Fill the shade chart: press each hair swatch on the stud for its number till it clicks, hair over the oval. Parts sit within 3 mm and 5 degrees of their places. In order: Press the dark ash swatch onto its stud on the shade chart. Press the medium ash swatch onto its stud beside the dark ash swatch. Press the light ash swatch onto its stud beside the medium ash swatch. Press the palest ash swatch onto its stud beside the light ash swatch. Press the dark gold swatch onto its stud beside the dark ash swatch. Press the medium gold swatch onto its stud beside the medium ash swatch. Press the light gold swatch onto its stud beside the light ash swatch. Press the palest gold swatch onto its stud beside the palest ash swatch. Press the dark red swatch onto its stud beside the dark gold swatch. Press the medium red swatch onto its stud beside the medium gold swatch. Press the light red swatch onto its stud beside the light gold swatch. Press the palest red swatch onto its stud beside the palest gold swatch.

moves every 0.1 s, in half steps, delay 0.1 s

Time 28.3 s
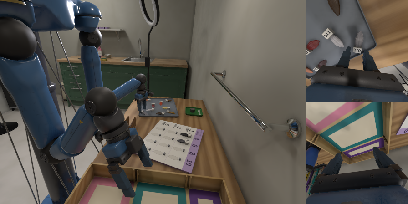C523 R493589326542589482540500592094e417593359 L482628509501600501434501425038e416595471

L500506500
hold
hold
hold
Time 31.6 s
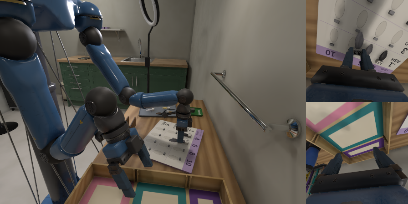C523 R493589326541589482540500592094e417593359 L538620409500600500527500596025e467576447

L516504473500524498500
L509502489500512498500
hold
hold
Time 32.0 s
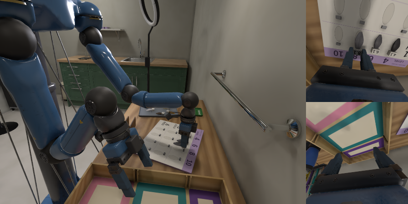C523 R493589326541589482540500592094e417593359 L541621404500600500543500591025e472571442

hold
L500514500
L500526500
L500526500
L500522500
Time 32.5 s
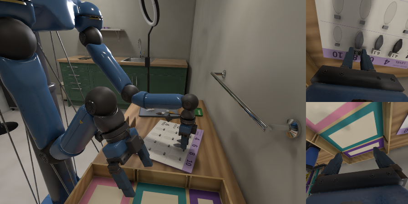C523 R493589326541589482540500592094e417593359 L541624404500600500542500591025e471571442

L500526502
L500532502
L500536502
L500548502
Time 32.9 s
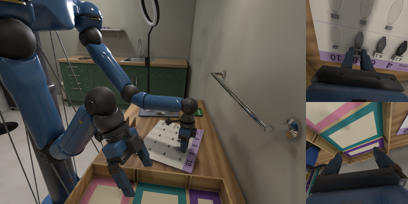C523 R493589326542589482540500592094e417593359 L541628404501600500542500591025e471571442

L500550502
hold
hold
hold
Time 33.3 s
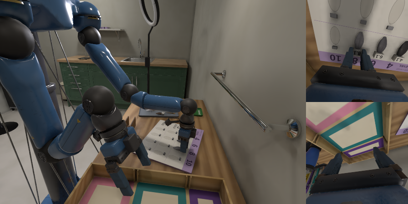C523 R492589326542589481540500592094e416593360 L541629404501600500542500591025e472570442

L498520502
L498500502
L498494502500500504500
hold
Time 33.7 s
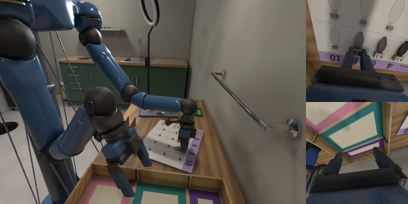C523 R493590326542589482540500592094e417593359 L541629404501600500542500591025e471571443

hold
hold
L500494500
L500494500500498500513
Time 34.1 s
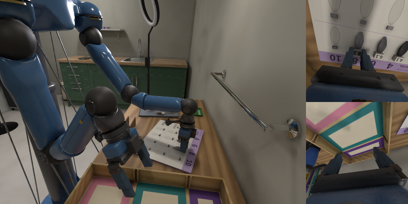C523 R493589326542589482540500592094e417593359 L541629404500600500542500591025e471571443

L500494500
hold
hold
hold
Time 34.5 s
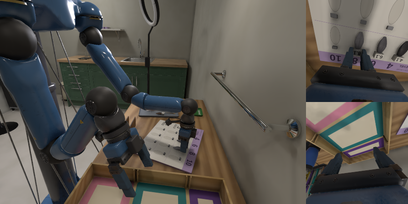C523 R493589326541589482540500592094e417593359 L541629404500600500542500591025e471571443

hold
hold
L500490500
L500476502
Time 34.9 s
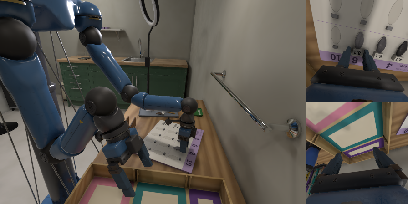C523 R493589326542589482540500592094e417593359 L541628404500600500542500591038e471571443

L495470514
L488474531500496500500
L480480557500492502500
L474486580500490502500
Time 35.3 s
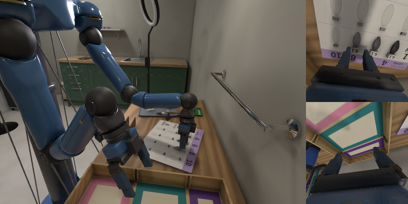C523 R493589326541589482540500592094e417593359 L540622407500600500541500591038e470573445

L469492600500486500500
L462494614500484500500
L460498619500484498500
L461500620500484496500
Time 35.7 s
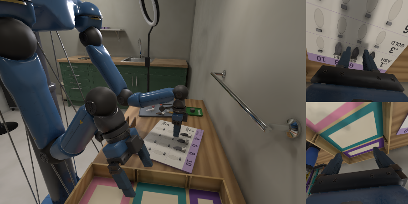C523 R493589326541589482540500592094e417593359 L533620428500600499531501595038e461582456

L461500620500482494500
L461502620501482492500
L461502622501484492500
L461500622500484494500
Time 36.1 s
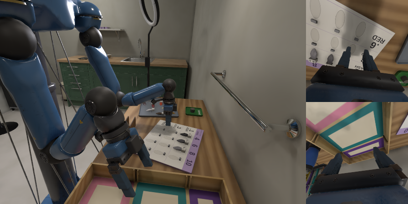C523 R493589326542589482540500592094e417593359 L525620454505600499519500598038e448589467

L461500620502484496500
L461502620504484498500
L461504620504482500500
L462508620502482502500
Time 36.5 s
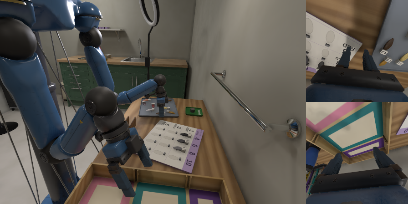C523 R493589326542589482540500592094e417593359 L516620480509600500507499600038e438592474

L463510622502484502500
L464512620502484504500
L467514604502484506500
L474514584501488508500
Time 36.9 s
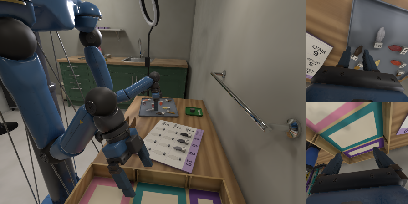C523 R493589326542589482540500592094e417593359 L508622506507600501494499600038e434593479

L484510559500492506500
L489506535
L495504516502498502500
hold
